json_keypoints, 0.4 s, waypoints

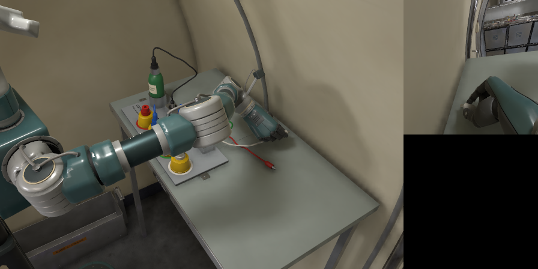R 733 -247 43, 68 -26 -69, -36 -93 -1, 1, tips 16 35 124, 16 58 126, 6 44 65, -9 40 58, -21 41 52. Base. Camera -13 -707 794, 49 56 -67, 75 -66 0
{"arm": {"points": [651.8, -216.4, 126.0, 737.0, -237.6, 43.5, 729.3, -257.3, 43.3], "thumb": [15.7, 34.8, 124.2], "index": [15.7, 58.2, 125.7], "middle": [6.2, 43.8, 65.3], "ring": [-9.4, 40.4, 57.6], "little": [-21.3, 40.5, 52.3]}, "base": [0.0, 0.0, 0.000]}

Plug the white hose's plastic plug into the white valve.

{"arm": {"points": [648.6, -217.4, 131.4, 732.7, -238.4, 47.7, 725.6, -257.1, 47.7], "thumb": [18.1, 49.1, 119.3], "index": [18.0, 43.6, 120.1], "middle": [6.1, 43.7, 64.6], "ring": [-9.4, 40.7, 57.3], "little": [-20.2, 38.4, 54.3]}}
